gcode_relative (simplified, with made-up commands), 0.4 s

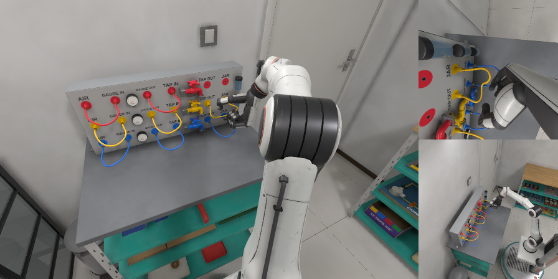R 671 -214 143, 55 74 -39, -6 -43 -90, 25, tips 24 34 155, 24 99 156, 9 62 106, -14 57 94, -31 56 85. Base. Head -23 38. Camera 20 121 586, 72 -31 -62, -40 -92 0

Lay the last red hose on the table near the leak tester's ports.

G91 G1 X2.2 Y-0.1 Z15.4 A-0.6 B-0.2 C0.0 S8.7
M100 (thumb) 0.8 12.3 0.6
M100 (index) 1.0 -12.4 1.3
